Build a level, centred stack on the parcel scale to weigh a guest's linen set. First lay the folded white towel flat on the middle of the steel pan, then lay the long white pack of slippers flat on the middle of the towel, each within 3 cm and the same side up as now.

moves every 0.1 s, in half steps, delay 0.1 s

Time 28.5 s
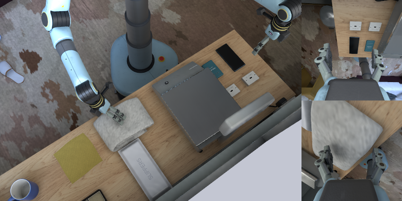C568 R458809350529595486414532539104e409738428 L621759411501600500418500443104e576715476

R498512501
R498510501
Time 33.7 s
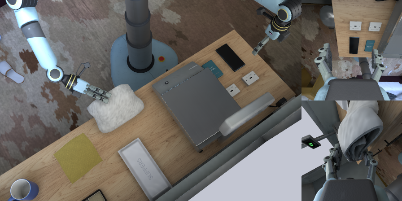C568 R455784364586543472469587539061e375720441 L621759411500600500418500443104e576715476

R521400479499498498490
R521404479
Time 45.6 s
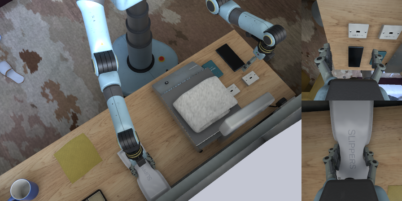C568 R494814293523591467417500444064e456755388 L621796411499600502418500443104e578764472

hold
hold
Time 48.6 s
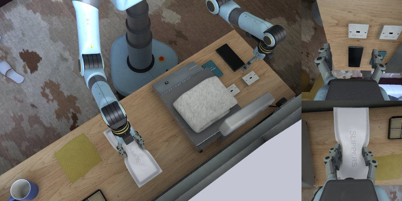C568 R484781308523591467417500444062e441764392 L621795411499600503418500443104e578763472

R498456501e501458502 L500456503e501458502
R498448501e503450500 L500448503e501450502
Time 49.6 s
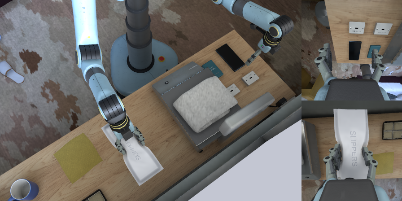C568 R484767308523591467417500444062e441749392 L621781411499600502418500443104e578747473

hold
hold
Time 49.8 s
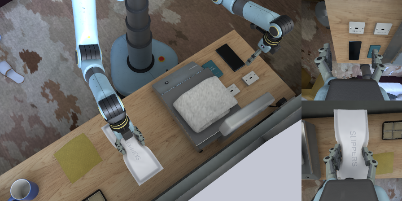C568 R484767308523591467417500444062e441749392 L621781411499600502418500443104e578747473

hold
hold
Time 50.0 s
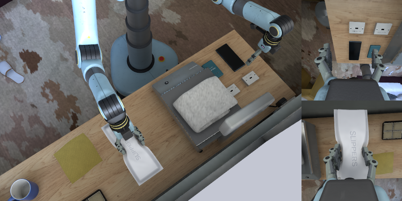C568 R484767308523591467417500444062e441749392 L621781411499600502418500443104e578747473

hold
hold
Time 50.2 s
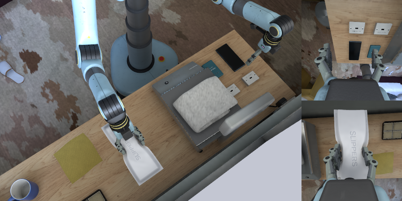C568 R484767308523591467417500444062e441749392 L621781411499600502418500443104e578747473

hold
hold
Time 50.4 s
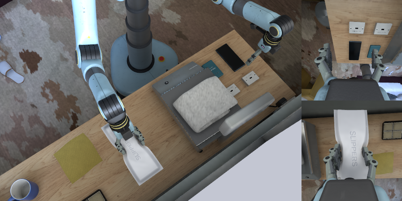C568 R484767308523591467417500444062e441749392 L621781411499600502418500443104e578747473

hold
hold
hold
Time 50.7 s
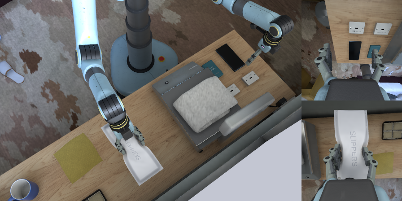C568 R484767308523591467417500444062e441749392 L621781411499600502418500443104e578747473

hold
hold
hold
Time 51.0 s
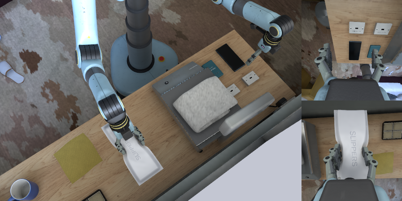C568 R484767308523591467417500444062e441749392 L621781411499600502418500443104e578747473

hold
hold
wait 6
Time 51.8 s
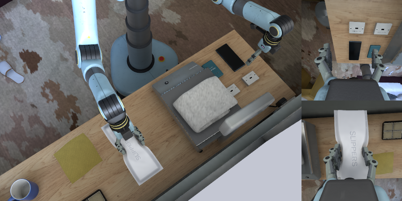C568 R484767308523591467417500444062e441749392 L621781411499600502418500443104e578747473

hold
hold
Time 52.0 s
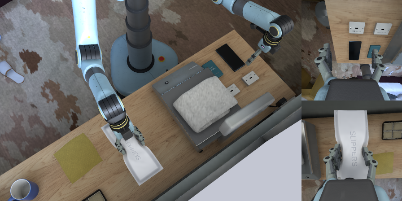C568 R484767308523591467417500444062e441749392 L621781411499600502418500443104e578747473

R515480511499490498500
R532462522499478498500
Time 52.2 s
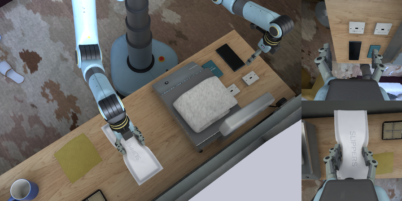C568 R484767308523591467417500444062e441749392 L621781411499600502418500443104e578747473

R554444535499466496500 L500498503
R572440547499458493500
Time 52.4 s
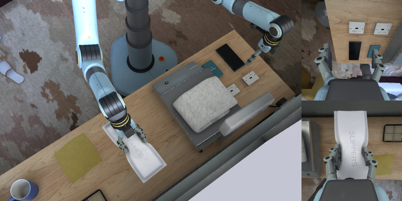C568 R488762311527591469423501436062e444747392 L621781411499600502418501443104e578747473

R586456558499448493500
R594478564498442491500
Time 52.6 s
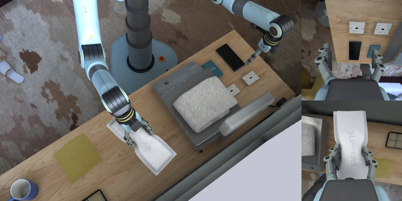C568 R497756316534590473435502424062e448746392 L621781411499600502418501443104e578747473

R597494567499440490500
R597498567499440490500
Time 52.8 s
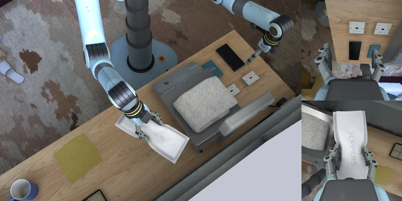C568 R507754323542589481454503411062e453747393 L621781411499600502418501443104e578747473

R598500569499440490500
R597498567498440491500
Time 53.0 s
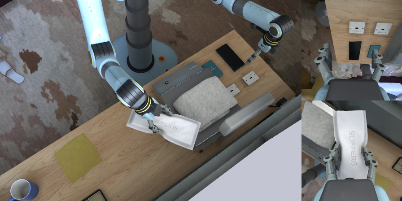C568 R517755330548587491475504403062e459747394 L621781411499600502418501443104e578747473

R595498568498440491500
R593498568499440490500
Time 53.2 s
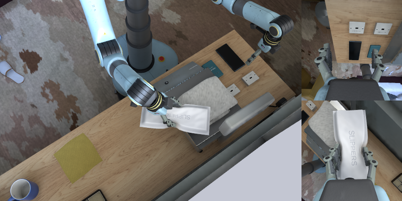C568 R528755337551586502497504400062e466745396 L621781411499600502418501443104e578747473

R593498568499440490500
R593500565499442490500
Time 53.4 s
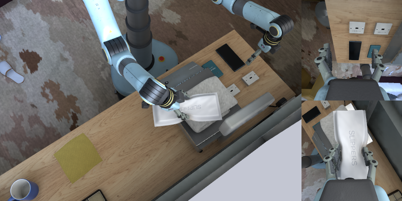C568 R538755344553584513520503402062e474742397 L621781411499600502418501443104e578747473

R587504562498446491500
R575510557498452491500
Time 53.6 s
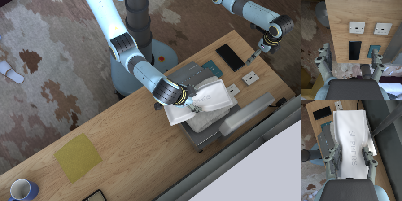C568 R548755351551582525540502409062e481738399 L621781411499600502418501443104e578747473

R547526536498468494500
R520540514500486497500
